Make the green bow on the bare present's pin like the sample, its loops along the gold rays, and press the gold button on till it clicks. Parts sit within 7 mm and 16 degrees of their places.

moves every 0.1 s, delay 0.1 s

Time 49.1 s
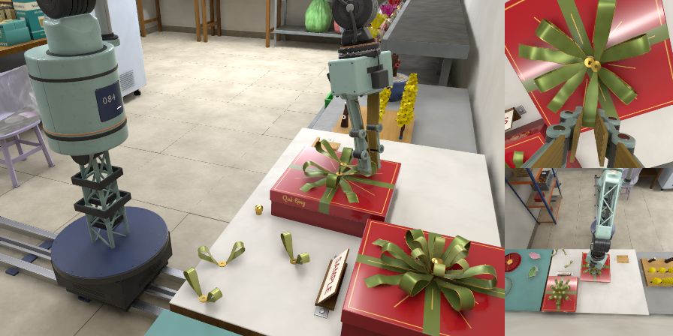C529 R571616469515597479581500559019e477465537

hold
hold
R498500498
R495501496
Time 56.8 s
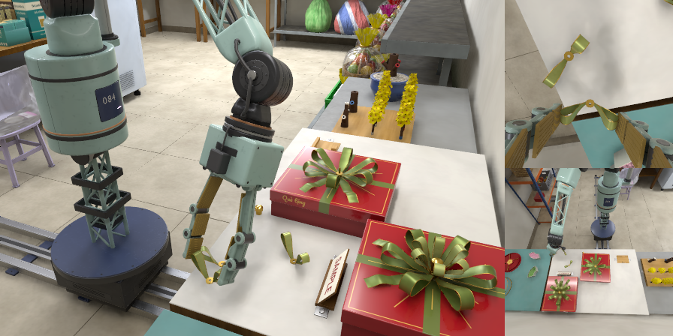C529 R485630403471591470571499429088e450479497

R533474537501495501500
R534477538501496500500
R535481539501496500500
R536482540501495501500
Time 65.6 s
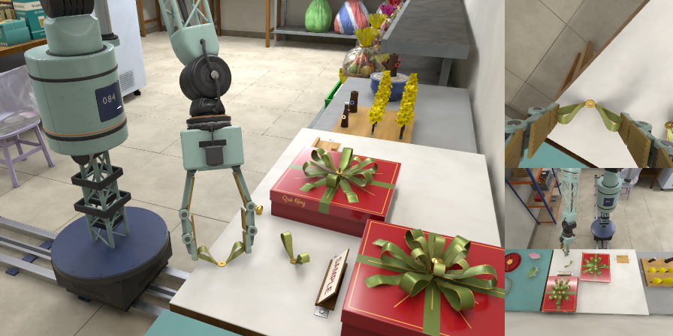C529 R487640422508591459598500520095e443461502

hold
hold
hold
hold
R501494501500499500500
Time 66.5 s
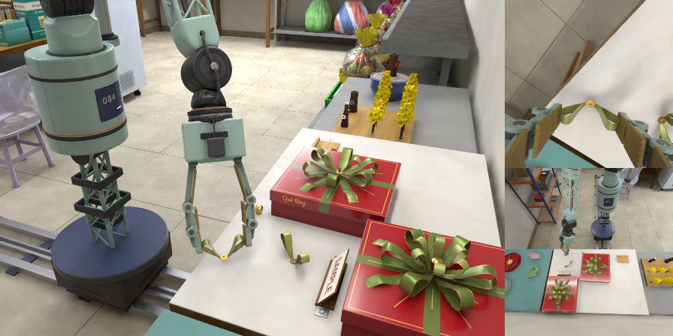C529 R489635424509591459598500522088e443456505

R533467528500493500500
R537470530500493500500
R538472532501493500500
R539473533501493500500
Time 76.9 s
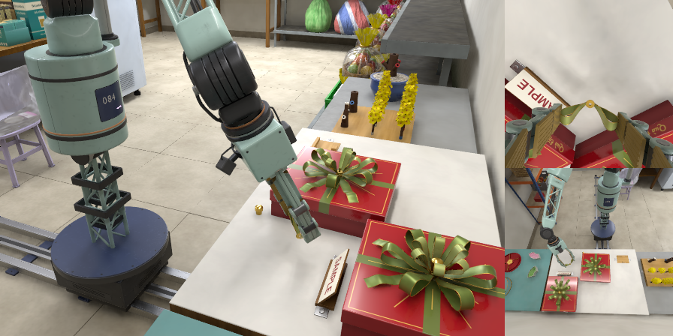C529 R528624429541590512468501595088e440475491

R522465535501506501500
R523467538501506501500
R524470539501506501500
R525473541501505501500
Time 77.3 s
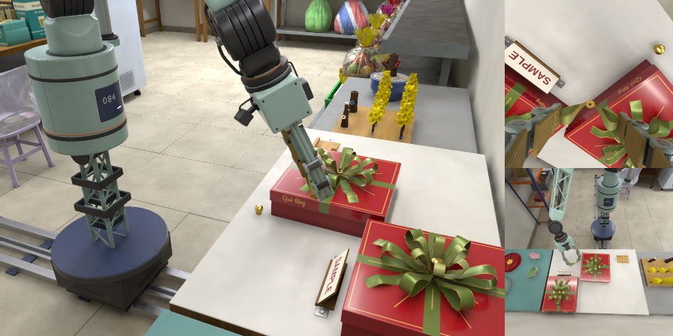C529 R537610444541591508478501598088e443458504

R525475541501505500500
R526478542501506500500
R526482543501506500500
R526491544501506500500
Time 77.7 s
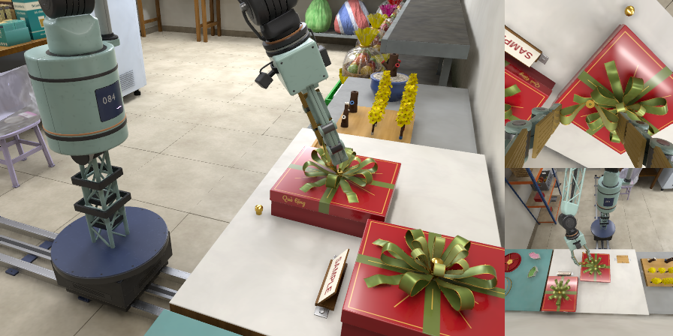C529 R547600462542591505487501599089e448446518

R525500542501506500500
R520513533501505500500
R514525523501503500500
R507531511501502500500
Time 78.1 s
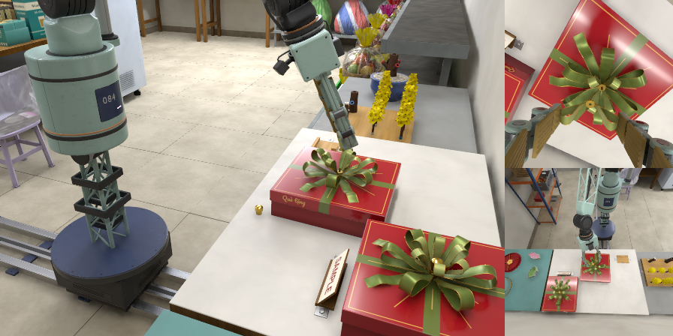C529 R557602478542591501495501600089e454442530

R503529504
R500522501
R500515500
R500506499
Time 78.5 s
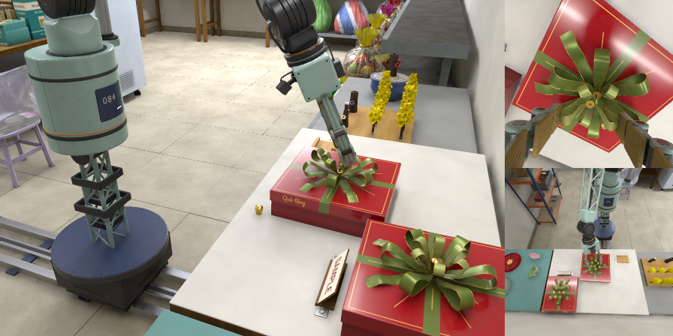C529 R558613480541591501497500600089e460449529

hold
R499500500
hold
hold
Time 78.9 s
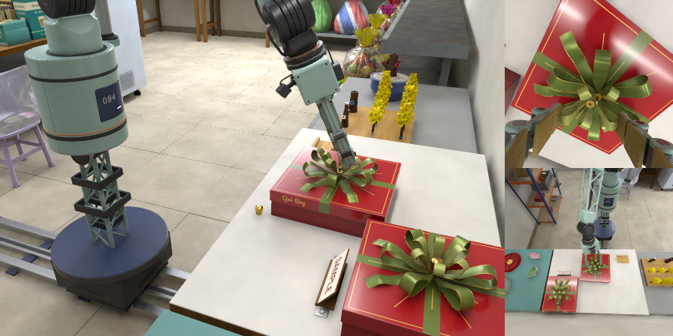C529 R558614479542591502496500600089e460450528

R500501502
R499501505
R498501507
R497502507
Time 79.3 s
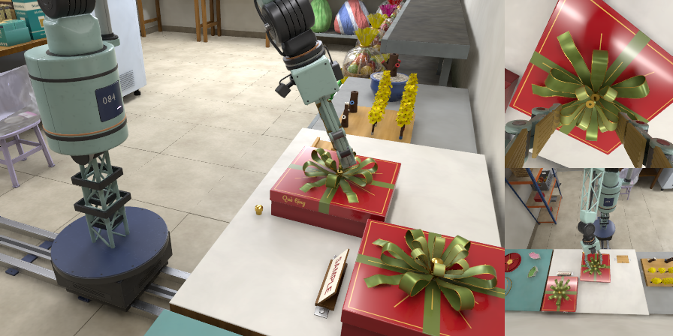C529 R557614481542591501497500600089e460449528

R498503505
R500504502
R500506500
R500508500
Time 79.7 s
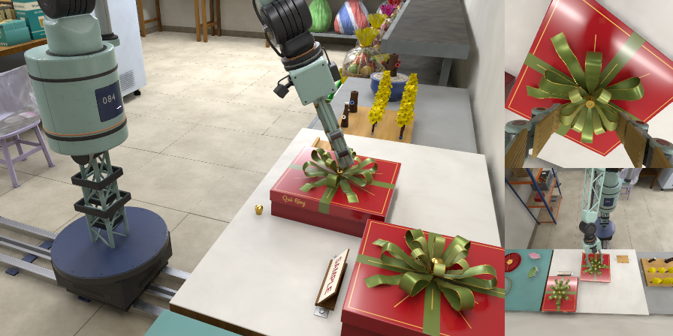C529 R557615482542591501497500600089e460449529

R500507500
R500506500
hold
hold
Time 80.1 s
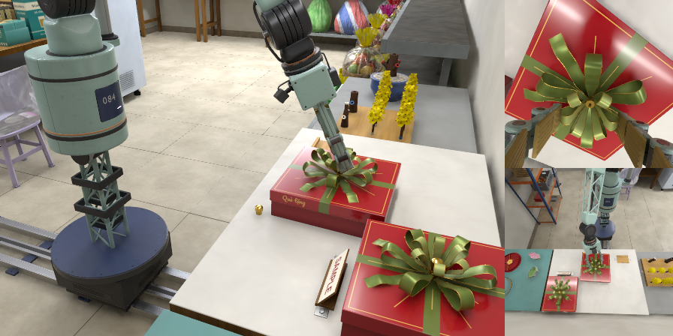C529 R557618482542591501496500600089e461451528

hold
R500500500500500500518
hold
hold
hold
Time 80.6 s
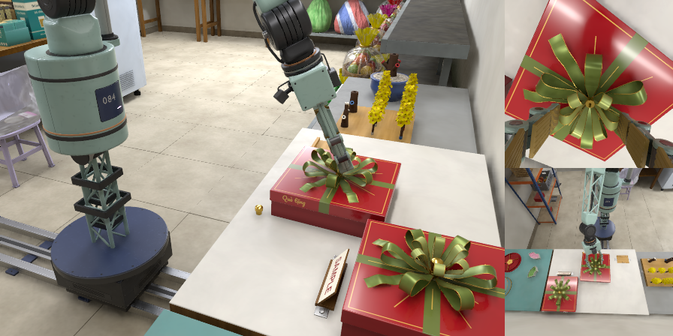C529 R557618482542591502496500600100e461451528

hold
hold
R500494500
R499488500
R496478499500500501500
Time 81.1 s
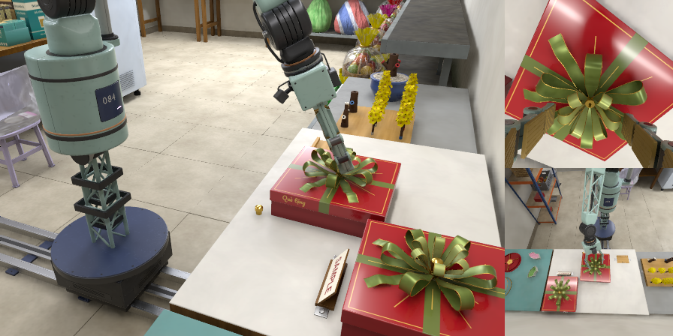C529 R557618482542591502496500600107e461451528

R492473497500500502500
R480474493500499505500
R466483490500499508500
R455496485500499510500
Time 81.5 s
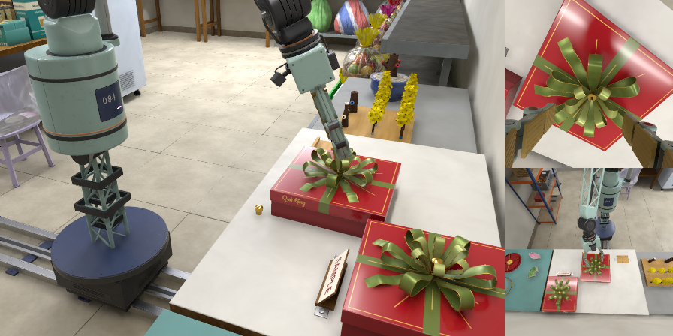C529 R553607481539592501496500600107e457444530

R448506484500498512460
R446514482500498513460
R447518483499498513460
R449523484499499513460
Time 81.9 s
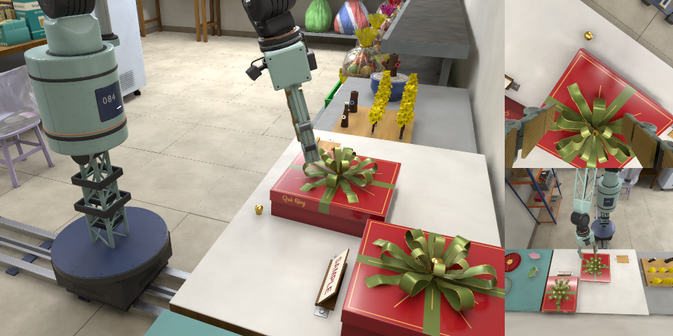C529 R533608474526597502494500600102e450440527

R452527485499499513460
R459534487499498513465
R467537489499498513500
R480532493498499510500
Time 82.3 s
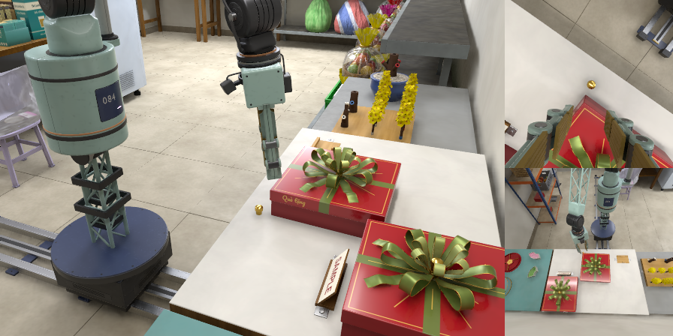C529 R513619468510599501492500600045e449445520

R489523497498500507500
R495511499499500504500
hold
R500500500
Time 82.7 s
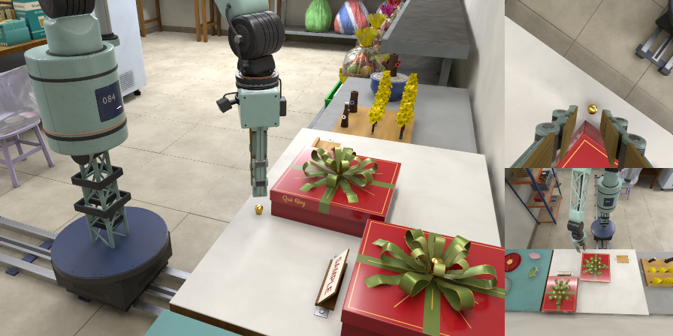C529 R507629466501600500491500600039e453452517

hold
hold
hold
R500505501
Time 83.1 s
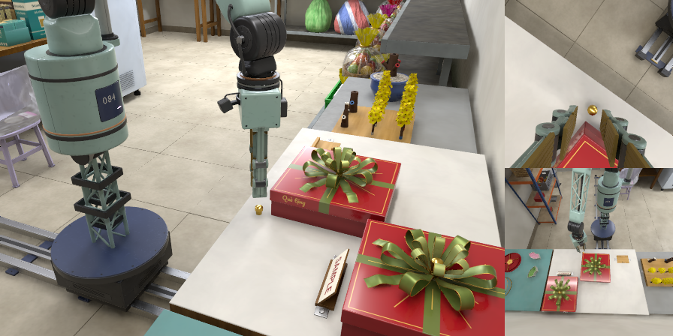C529 R507629466500600500491500600039e453453517

R500511503500500500494
R501520504
R501525504
R500526503
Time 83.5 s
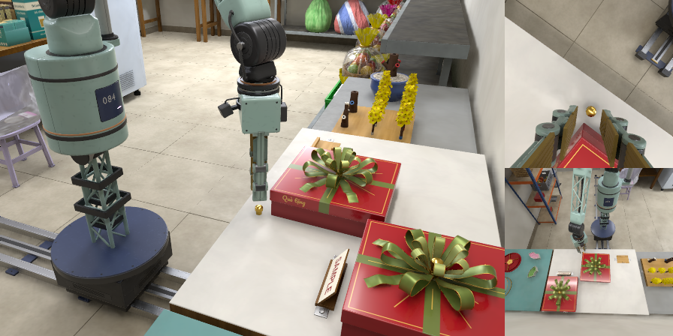C529 R507633467500600500491500600035e455455517

R500521501
R500513500
R500508500
hold
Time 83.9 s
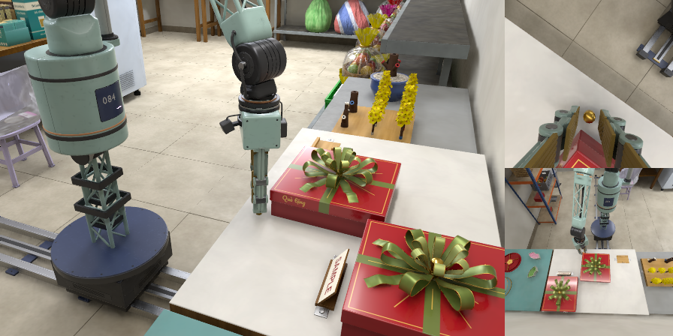C529 R507642468500600500491500600033e458461515

hold
hold
R500500500499500500483
hold
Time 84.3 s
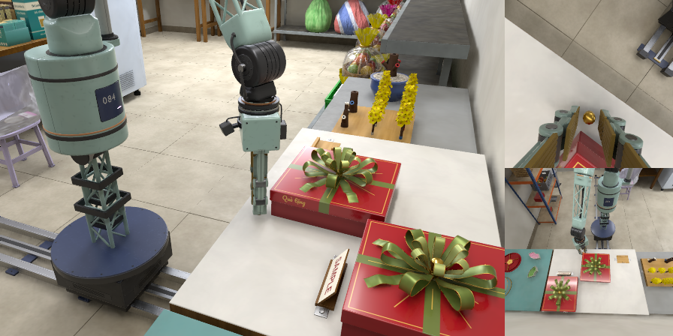C529 R507643468500600500491500600033e458462514

R500500500500500500500
hold
hold
R500500500500500500496
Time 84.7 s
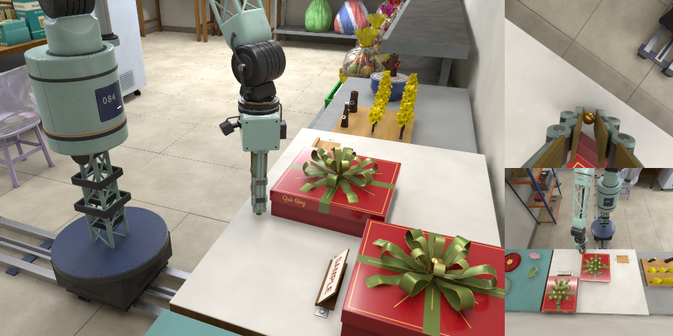C529 R507643468500600500491500600019e458462515

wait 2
R500494500
R500487500
R500475500
R501466500500499500500
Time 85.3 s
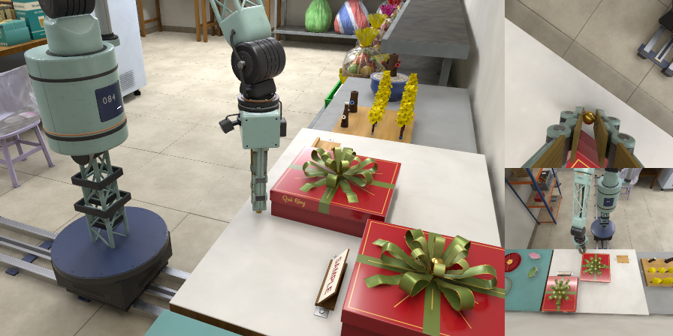C529 R507640468500600500491501600018e457460515

R501459501501496501500
R502457501501492501500
R506458501501488501500
R510459503500484501500
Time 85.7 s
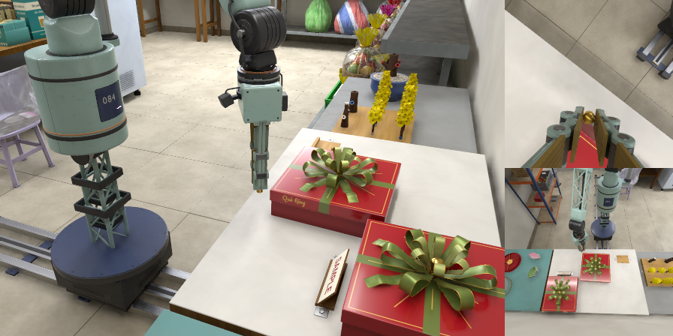C529 R507624468501600499485501599018e452449520

R517463505500482501500
R523467506500482501500
R530473508501481501500
R535479509501481500500
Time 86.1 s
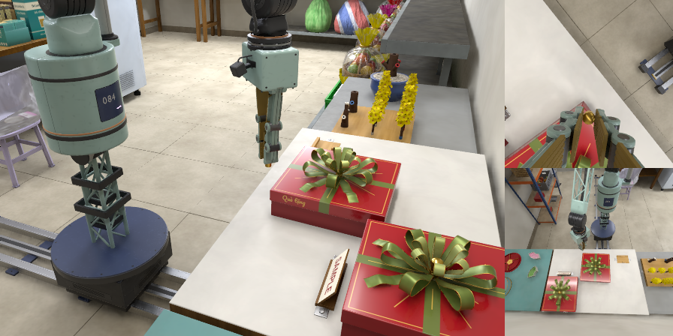C529 R514608470500600499461501592018e451441527

R539487510500481499500
R541493511500481499500
R542498512500482499500
R542502511500482499500
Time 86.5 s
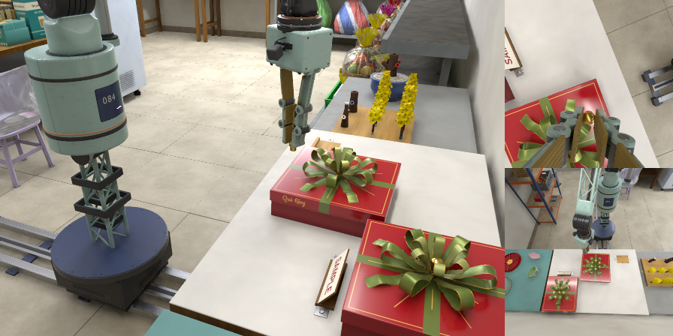C529 R529601474499600500437500578018e457443531

R542505511500482499500
R541509511500481498500
R538511510500482498500
R533512509499485498500
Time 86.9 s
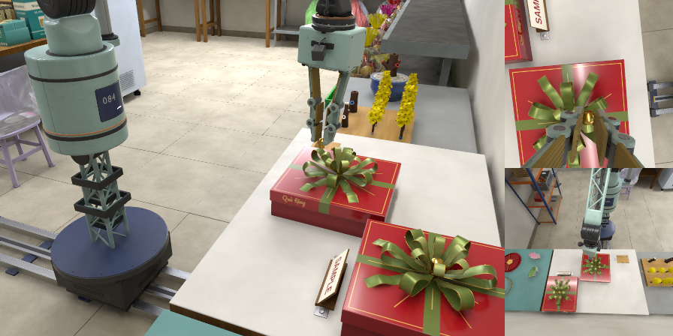C529 R547603479499600500418499558018e467453535

R524511507499489498500
R515509504500493498500
R506504501
R501502500500499499500
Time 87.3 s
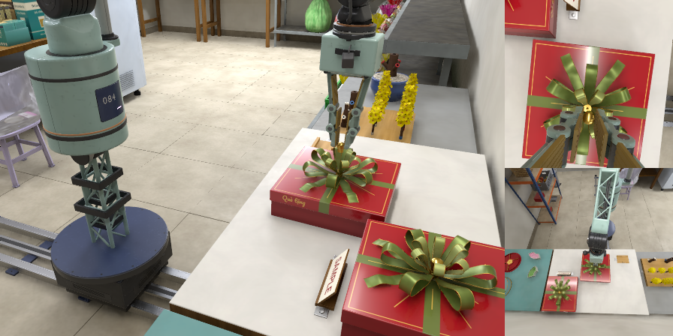C529 R558607482499600499410500543018e474460536

hold
hold
R500506500
R500511500
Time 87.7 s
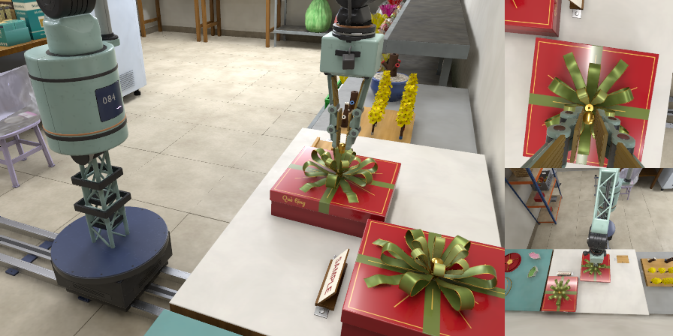C529 R558607482500600499409501542018e473460536

R500518500
R500521501
R500520500
R500516500
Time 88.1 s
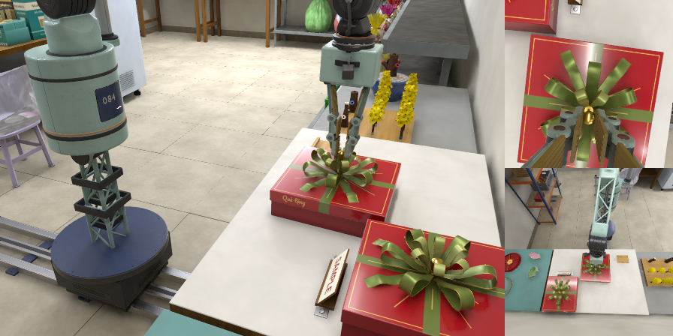C529 R558614482500600500409500542018e475464535

R500509500
R500504500500500499510
R500501500500500500503
R500500500500500500500
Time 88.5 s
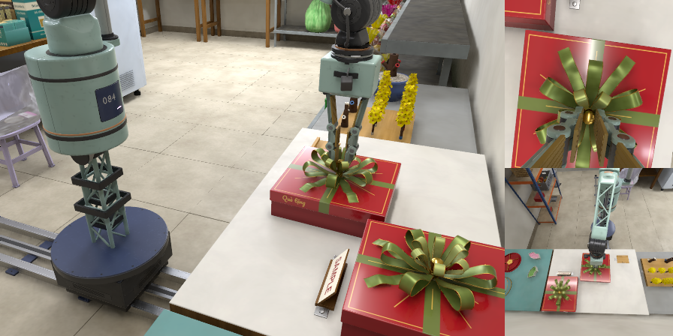C529 R558619482500600500409500542018e476466534

hold
hold
hold
hold
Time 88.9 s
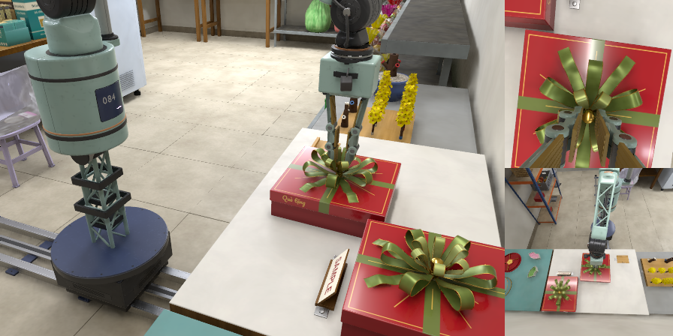C529 R558619482500600500409500542022e476466535

hold
R500497500
R500495500500500500478
hold
hold
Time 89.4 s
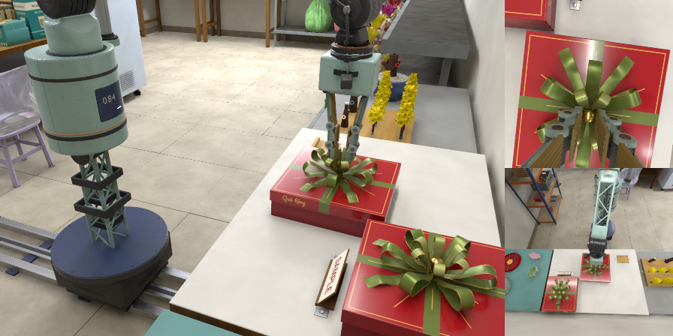C529 R558618482500600500409501542019e476466535

hold
hold
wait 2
R500501500
R500502500
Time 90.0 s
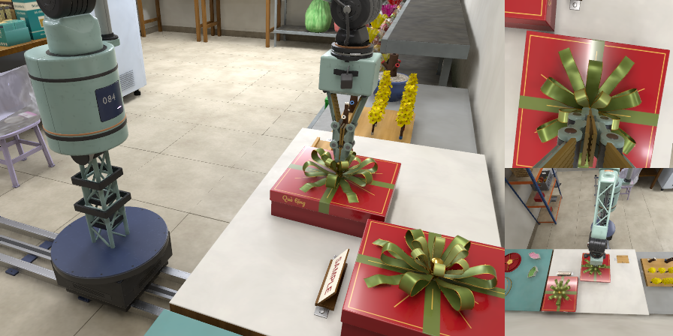C529 R558618482500600500409500542000e476466535

R500505500
R500506500
R500507500
R500508500
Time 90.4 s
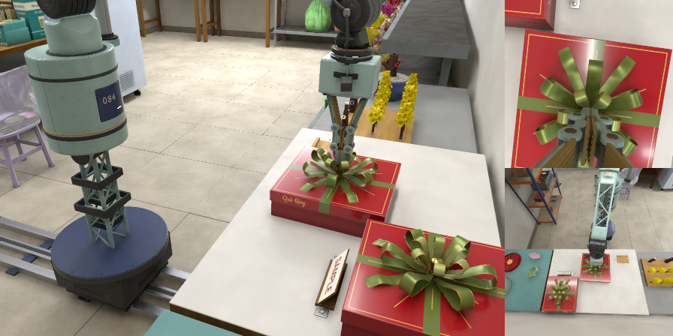C529 R558619482500600500409500542000e476466534

R500509500
R500510500
hold
hold
R500504500
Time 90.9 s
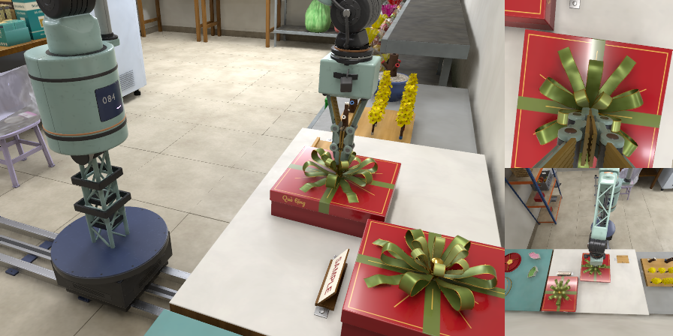C529 R558619482500600500409501542000e477467534

R500496500
R499481499
R498466496502500499540
R495457489505500498540
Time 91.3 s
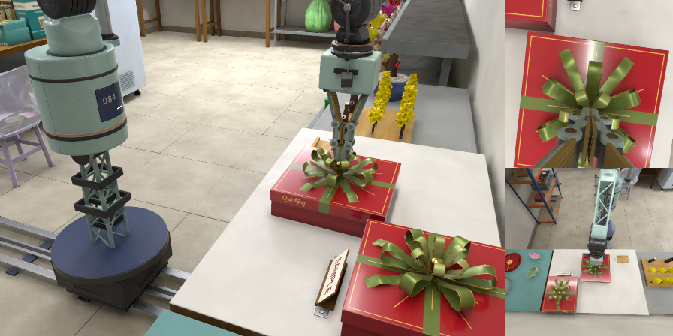C529 R558615482501600500409501542000e476465535

R491458482508500497540
R488460476511500496540
R487463474512500495540
R490473478510500496540
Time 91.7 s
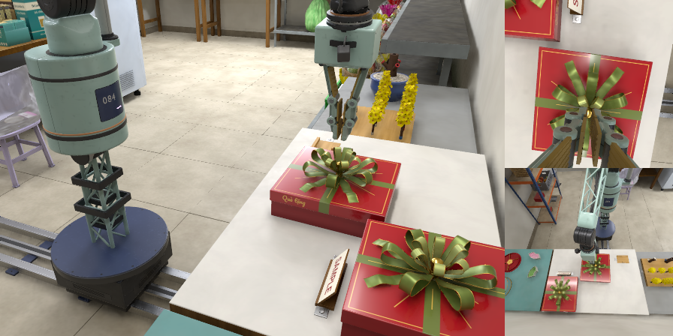C529 R554597474506599510409501542013e467458530

R494483486507500498540
R497492494504500499535
hold
hold
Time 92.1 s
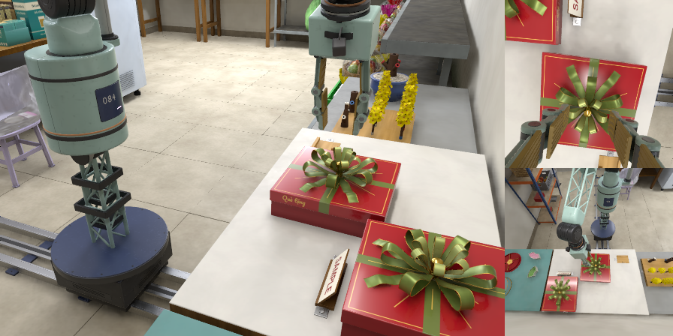C529 R552590469509598519409500542069e462458522

hold
hold
hold
hold
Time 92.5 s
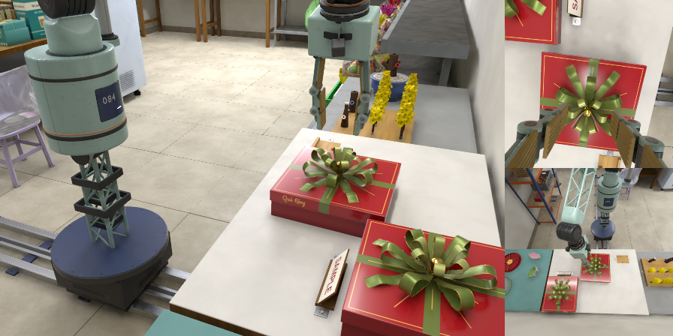C529 R552590469509598519409500542070e462459522

hold
hold
hold
hold
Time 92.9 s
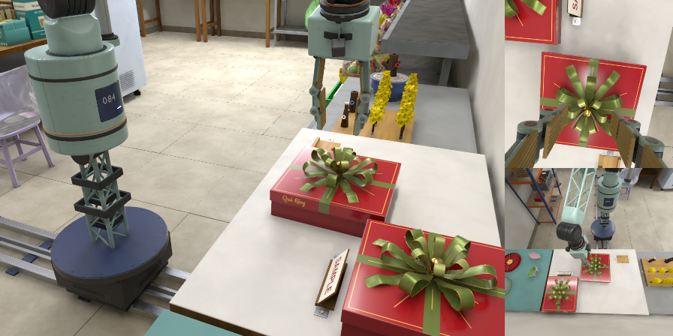C529 R552591469509598519409500542070e462459522

hold
hold
hold
hold
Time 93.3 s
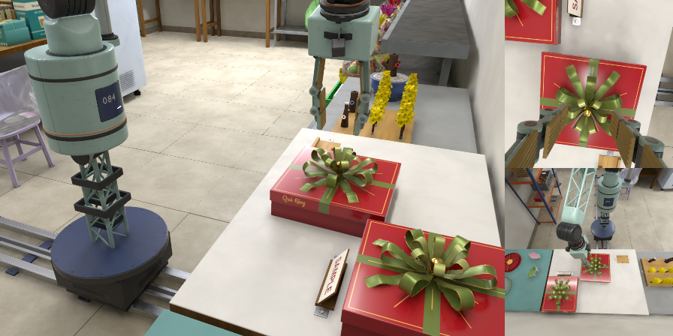C529 R552591469509598519409500542070e462459522

done
